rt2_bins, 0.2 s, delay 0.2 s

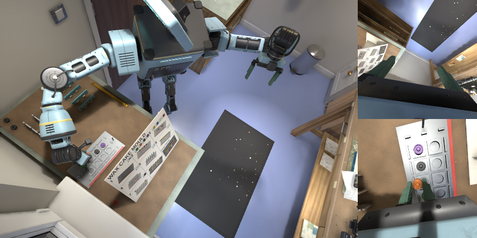R 433 -549 911, -16 21 -97, 78 63 1, 24. L 403 325 1279, 29 -17 -94, 51 86 0, 110. Base. Camera 746 -341 1974, -32 28 -90, 32 93 18

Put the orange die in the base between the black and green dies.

0 129 128 127 128 128 128 222 128 128 128 128 128 128 0 128 128 128
